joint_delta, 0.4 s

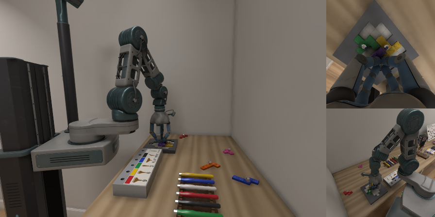R joints 6 -50 6 145 0 29 151, 392 143 51, 0 0 -100, -30 -95 1, 8, tips 0 -13 157, 14 0 157, 0 15 157, -13 0 157. Torso joints 579. Base. Camera 291 -712 340, 14 98 -13, 99 -14 -3

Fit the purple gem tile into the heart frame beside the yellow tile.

R515477524495500481508492t500510495i486500492m500484491r515500491 B500500500
